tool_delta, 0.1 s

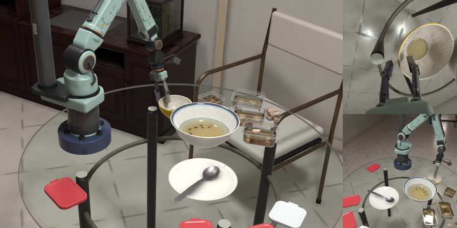R -5 839 1549, 18 97 -14, 76 -23 -60, 31. Camera 1641, 2 50 86, 100 -3 0

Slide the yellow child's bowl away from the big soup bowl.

R500500500500500500469
